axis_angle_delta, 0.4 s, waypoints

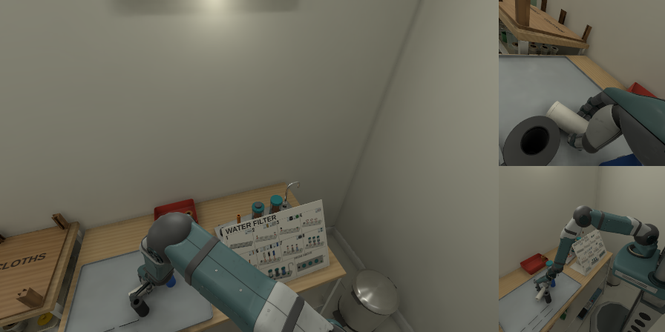R 515 404 29, -11 21 -97, 93 36 -3, 32, tips 15 24 124, 21 71 125, 4 71 125. Base. Camera 21 146 940, 74 -25 -62, -32 -95 0

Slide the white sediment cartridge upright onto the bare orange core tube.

position: 0.0 0.0 0.5; rotation: 0.74 0.34 0.58 0.1; gripper: 1.7; thumb: 0.1 1.8 -0.4; index: 0.0 -1.4 -0.3; middle: 0.0 -0.8 -0.2
base: 0.0 0.0 0.0
